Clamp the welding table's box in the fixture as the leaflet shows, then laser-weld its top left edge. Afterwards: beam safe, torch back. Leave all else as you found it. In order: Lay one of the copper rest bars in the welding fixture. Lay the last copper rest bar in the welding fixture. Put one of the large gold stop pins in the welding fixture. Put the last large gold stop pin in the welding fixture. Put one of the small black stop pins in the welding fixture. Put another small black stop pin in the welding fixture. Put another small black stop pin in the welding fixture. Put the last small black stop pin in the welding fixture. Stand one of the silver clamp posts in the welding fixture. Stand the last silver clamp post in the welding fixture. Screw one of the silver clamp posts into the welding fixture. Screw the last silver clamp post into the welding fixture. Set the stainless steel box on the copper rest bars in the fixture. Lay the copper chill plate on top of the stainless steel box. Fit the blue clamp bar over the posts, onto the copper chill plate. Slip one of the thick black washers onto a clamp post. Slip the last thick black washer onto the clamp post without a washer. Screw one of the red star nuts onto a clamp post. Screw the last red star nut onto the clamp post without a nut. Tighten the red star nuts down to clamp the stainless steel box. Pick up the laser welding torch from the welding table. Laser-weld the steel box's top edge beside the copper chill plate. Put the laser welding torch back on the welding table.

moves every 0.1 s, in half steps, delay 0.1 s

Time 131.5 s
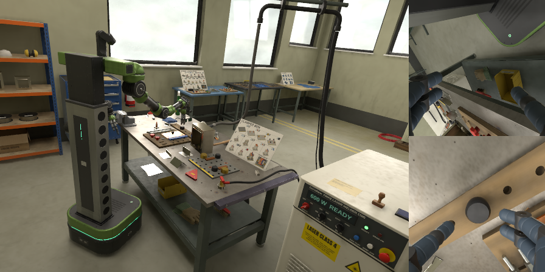C521 R461691826501600500517500401059t500461646i512537646m488537647e422642733 L331694739547569445496564576089t500554645i512447647m488447647e271673682

R501576496
R501568496
R500546497
hold
hold
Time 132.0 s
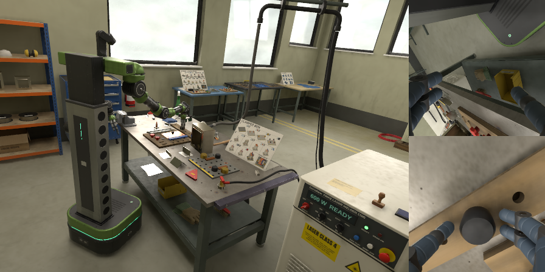C521 R462703826500600500517500401059t500461646i512537646m488537647e422642733 L331694739547569445496564576089t500554645i512447647m488447647e271673682

hold
hold
Rt500505500i500495500m500495500
hold
Rt500505500i500495500m500495500
Rt500506500i500495500m500495500
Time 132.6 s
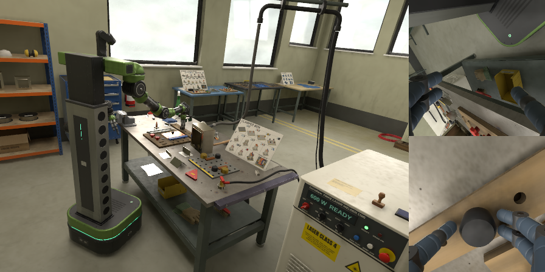C521 R462703826500600500517500401050t500466646i512533647m488533647e422642733 L331694739547569445496564576089t500554645i512447647m488447647e271673682

Rt500506500i500495500m500495500
Rt500506500i500495500m500494500
Rt500506500i500495500m500494500
Rt500501500i500495500m500499500
Rt500507498i500496499m500495499
Rt500520492i500486496m500484495
Rt500532486i500477492m500475491
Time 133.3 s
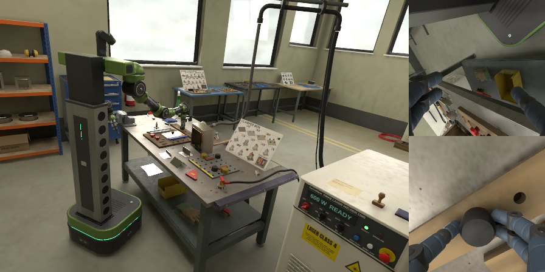C521 R462703826500600500517500401038t500472646i512527647m488528647e422642733 L331694739547569445496564576089t500554645i512447647m488447647e271673682

Rt500534484i500474491m500473490
R499480499i500473490m500472490
R500448497t500532485
R503414489499492493500
R508392473498480480500
